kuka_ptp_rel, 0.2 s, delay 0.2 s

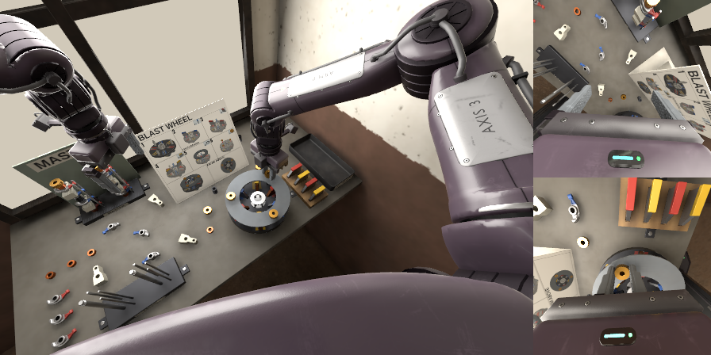R joints 105 16 -131 86 -54 17 -143, 523 -107 906, 0 0 -100, -84 -54 0, 25. L joints 121 44 -124 97 -75 20 29, 511 257 1050, 0 0 -100, 94 -34 0, 110. Torso joints 780. Base. Camera 127 -14 1479, 55 -12 -83, -21 -98 0

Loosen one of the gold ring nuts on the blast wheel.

R: PTP_REL {A1 -0.02, A2 -0.10, A3 0.01, A4 -0.08, A5 -0.01, A6 0.03, A7 -0.03}
R: GRIP(36.2)
